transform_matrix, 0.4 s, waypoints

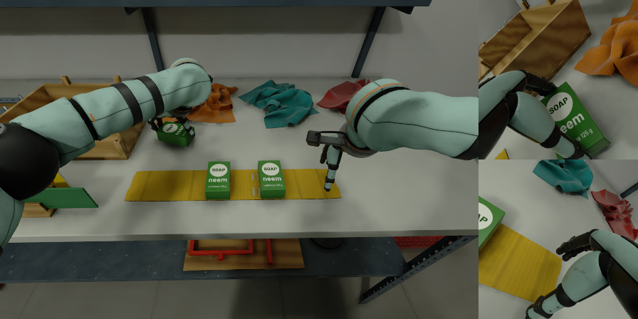R 571 -187 58, -13 7 -99, 96 -25 -15, 76, tips 13 -6 105, 18 83 105, 3 83 106. L 741 175 40, 20 -6 -98, -27 -96 0, 81, tips 12 12 102, 18 -86 105, 3 -88 105. Base. Head 0 26. Camera 259 0 404, 71 0 -70, 0 -100 0
right matrix: 0.259 0.957 -0.133 0.571 0.965 -0.251 0.074 -0.187 0.037 -0.147 -0.988 0.058; gripper: 0.076; thumb: 0.013 -0.006 0.105; index: 0.018 0.083 0.105; middle: 0.003 0.083 0.106
left matrix: 0.942 -0.271 0.197 0.741 -0.264 -0.963 -0.060 0.175 0.205 0.004 -0.979 0.040; gripper: 0.081; thumb: 0.012 0.012 0.102; index: 0.018 -0.086 0.105; middle: 0.003 -0.088 0.105
base: 0.000 0.000 0.000
head: -0.002 0.447

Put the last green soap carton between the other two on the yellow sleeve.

right matrix: 0.531 0.833 -0.153 0.568 0.847 -0.516 0.129 -0.202 0.029 -0.198 -0.980 0.056; thumb: 0.013 -0.005 0.105
left matrix: 0.877 -0.443 0.185 0.709 -0.433 -0.897 -0.091 0.138 0.206 0.000 -0.978 0.067; gripper: 0.072; thumb: 0.013 -0.005 0.107; index: 0.017 -0.072 0.107; middle: 0.003 -0.084 0.106
base: 0.000 -0.001 0.000
